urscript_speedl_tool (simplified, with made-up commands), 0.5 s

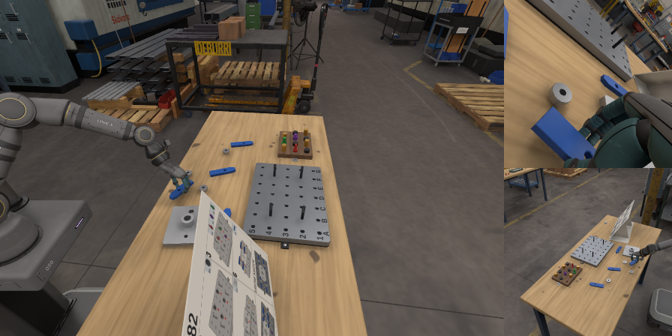R -258 598 659, -1 100 0, 87 0 -49, 23, tips 13 20 104, 17 55 105, 4 56 105. Base. Camera 633, -1 61 79, 100 1 0

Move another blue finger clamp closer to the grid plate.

speedl(in_tool([0.097, 0.201, 0.006, 0.00, 0.00, -0.62]), a=5)
rq_move(227)
set_thumb([0.000, 0.000, 0.000])
set_index([0.000, 0.000, 0.000])
set_middle([0.000, 0.000, 0.000])
set_base([0.000, 0.000, 0.000])
